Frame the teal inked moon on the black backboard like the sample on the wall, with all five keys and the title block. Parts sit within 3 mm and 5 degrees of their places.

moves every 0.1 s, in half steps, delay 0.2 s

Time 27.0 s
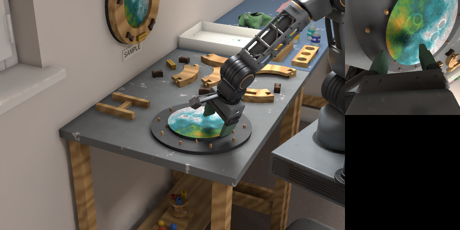C528 R534674570479593530447463577072e612580579

R510484620491524511500
R511488628491526511500
R510492630490526513500
R510494630490526513500
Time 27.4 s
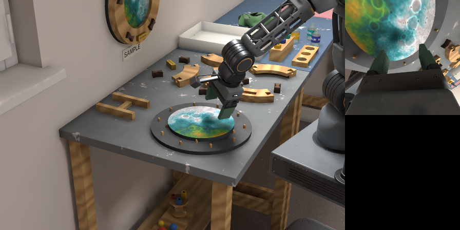C528 R535670591477593528462465585072e619579584

R511494628491526511500
R511496628491528511500
R510500630491528511500
R510500630491526511500
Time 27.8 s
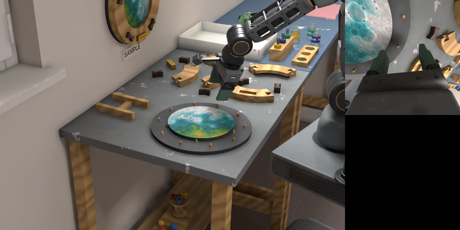C528 R538669617474593526482469593072e621579587

R511500631490526510500
R510500630490526510500
R510500630490528510500
R510502630488528509500
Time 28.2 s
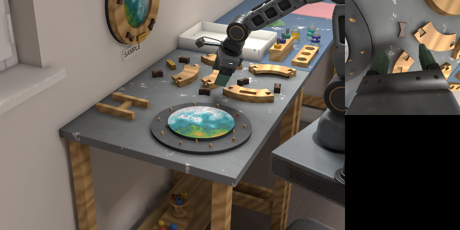C528 R540669644472593523502476597072e615580594

R510502630488526509500
R510504630488526509500
R511506628488526509500
R511508628488526509500
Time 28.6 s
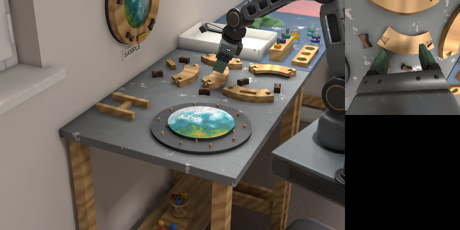C528 R542670670470593521522485597072e608584607

R510508626488526509500
R509508617489524507500
R506512592492520507500
R503516561495514503500
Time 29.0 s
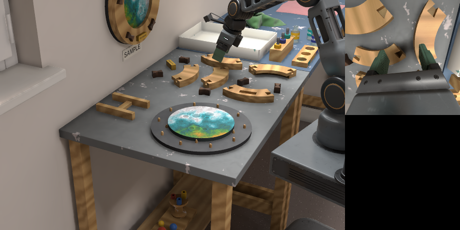C528 R545671696468593518540496592072e604594623

R501518531
R500520510
R500516500
R498508499
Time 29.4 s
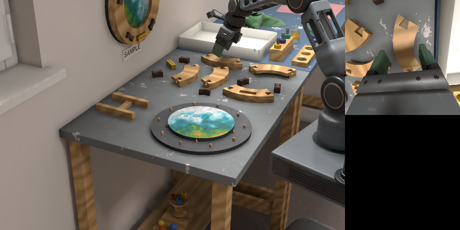C528 R545675707468593517547500588072e602599630

R500502500
hold
R500500500
hold
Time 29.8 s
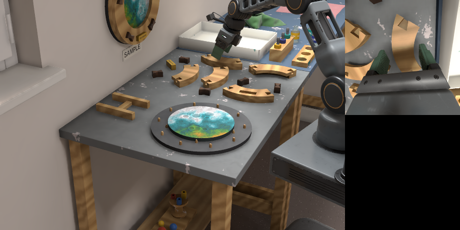C528 R545676707468593517547500588072e602599630

R500502500
R500514500
R501526498499500502500
R501530498
R500524500
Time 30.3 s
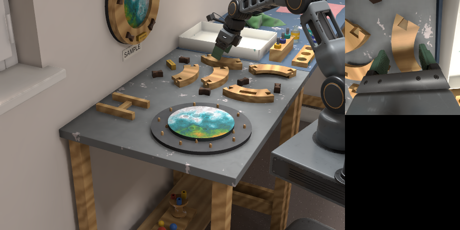C528 R545678707468593517547500588072e601600631

R500514500
hold
hold
R500498500500500500473
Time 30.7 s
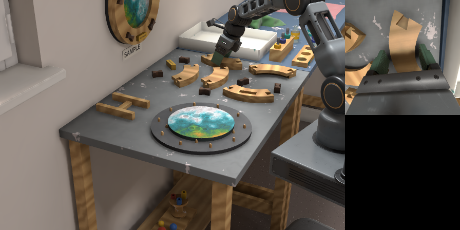C528 R545682707467593517547501588072e601601631

hold
R500500500
hold
hold
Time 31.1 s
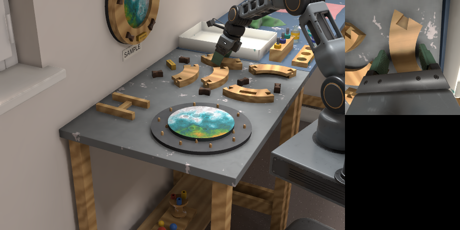C528 R546682707467593517547501588061e601601631

hold
hold
hold
R500486500
R498470499
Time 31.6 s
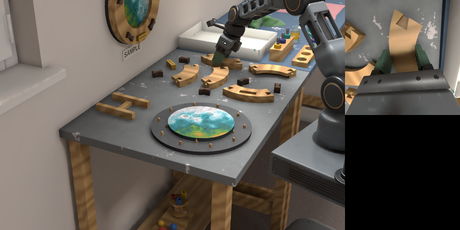C528 R545682707467593517547500588056e601601631

R492452484500504500500
R484446462500508500500
R472446429500514500500
R460454405500520500500
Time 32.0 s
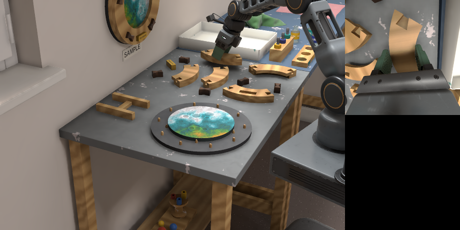C528 R543672702468593518550500586056e602597627

R454466390500522500500
R454474384500522500500
R454482384500524500500
R452486383498524499500
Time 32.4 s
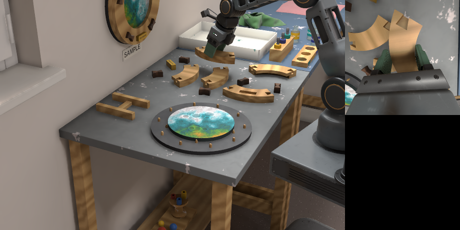C528 R534665679472593524564499577056e603588612

R452492383497524500500
R452494383499524502500
R452496383500524500500
R454498384500524500500
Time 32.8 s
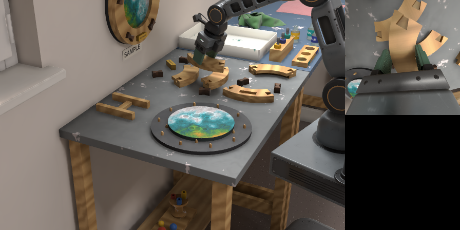C528 R525664658476593528575499567056e603585601

R454500384499524502500
R452500383497524500500
R452502383497524500500
R454502384500524500500
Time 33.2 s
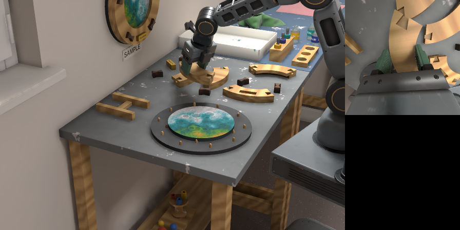C528 R514664631482593532586499551056e599585594

R455504383500526500500
R452506383499526502500
R452510383499524502500
R454512384500522500500
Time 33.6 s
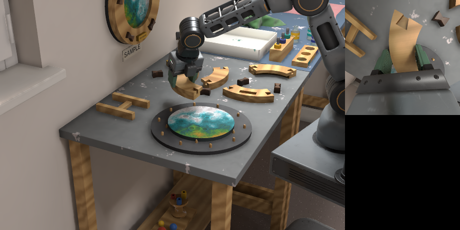C528 R505664610487593535593499537056e591588587

R454516387498522499500
R456520394497522500500
R468524418499518502500
R479526445500512500500
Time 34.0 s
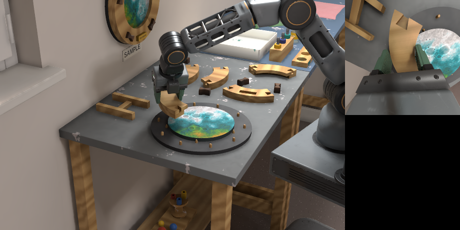C528 R496668587493593537598498521056e580596578

R490526474
R496524492
R500516500
R500506500499500502500
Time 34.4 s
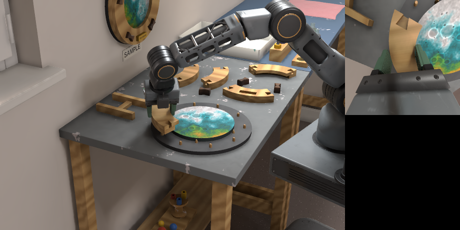C528 R493673579496593537599498516056e575601574

hold
hold
hold
R499504502
R499510502
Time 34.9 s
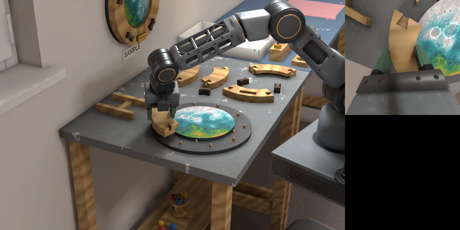C528 R493674579495593537599499516056e575601575

R500512500
R500514500
R500516500
R500518500
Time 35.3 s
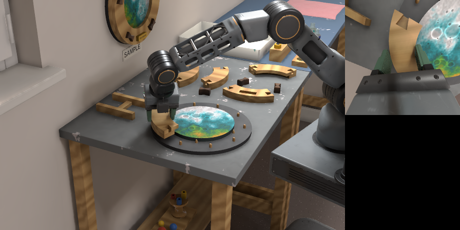C528 R493676579495593537599499516056e574601574

hold
hold
hold
R500500500500500500510
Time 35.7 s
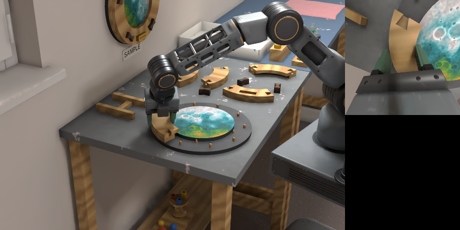C528 R493679579495593537599499516056e573602574

hold
hold
hold
hold
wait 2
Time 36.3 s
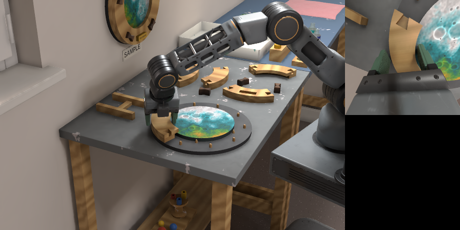C528 R493679579495593537599499516066e573602574

hold
R500484500
R502470504
R511466519500504500500
R520472539500508500504
R537478570500514500500
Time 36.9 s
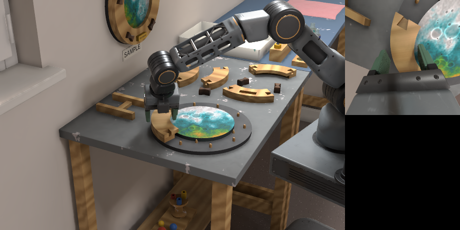C528 R493674581495593537599499515066e575600575

R551482594497518500500
R560488611497520500500
R562492615498522499500
R562496615498522499500
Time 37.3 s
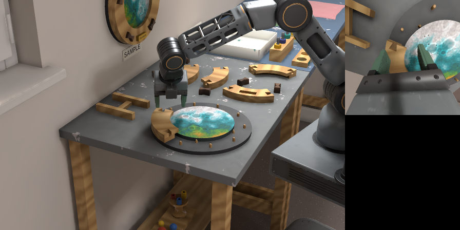C528 R505670601500593536600499502070e583593583

R562496615498522499500
R563498616500522500500
R563500616500522500500
R562500615497522500500
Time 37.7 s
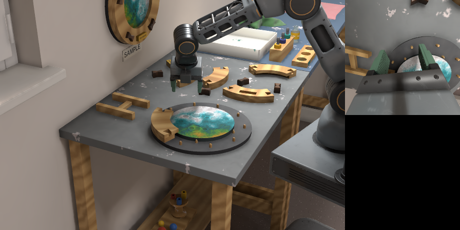C528 R518670625506594535599499486070e590589591

R562500615497522500500
R562502618500524500500
R562504615500522500500
R560508614500522500500
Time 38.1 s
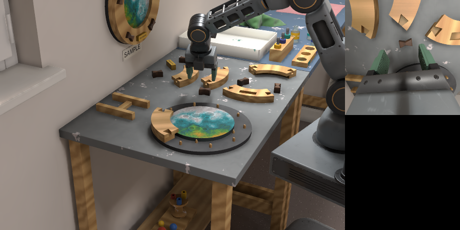C528 R531670649511594532595499470070e595587599

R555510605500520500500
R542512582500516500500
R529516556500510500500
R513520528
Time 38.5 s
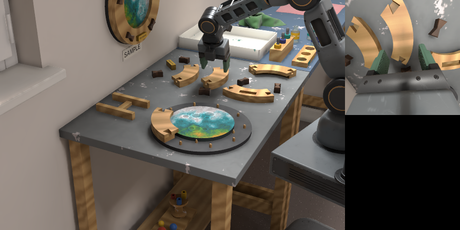C528 R541672666514595529591499459070e597589607

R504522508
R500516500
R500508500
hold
